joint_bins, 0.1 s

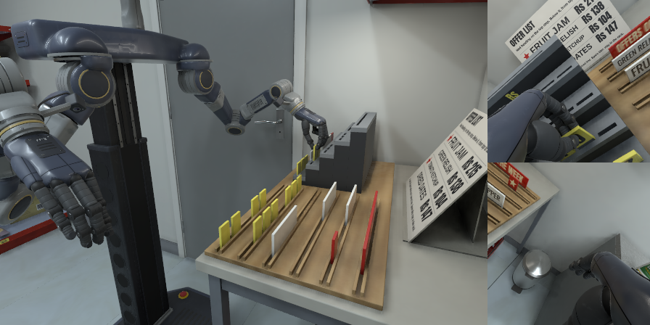R joints 105 45 -52 121 65 -101 -10, 320 -422 176, 0 0 -100, 100 0 0, 96, tips 15 -12 123, 21 106 124, 4 106 125, -13 107 122, -28 104 102. L joints 80 52 -72 111 46 -74 15, 487 331 137, 12 -1 -99, -99 2 -12, 2, tips 15 -40 124, 24 -56 125, 6 -56 125, -10 -43 56, -22 -42 51. Torso joints 615. Base. Camera 729 -638 378, -46 84 -29, 88 47 -3

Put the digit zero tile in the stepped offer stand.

128 128 128 128 128 128 128 255 128 128 128 128 128 128 128 128 128 128 128 128 128 128 128 129 127 127 128 127 129 128 0 128 128 128 128 128 128 128 128 128 128 128 128 128 128 128 128 128 128 128
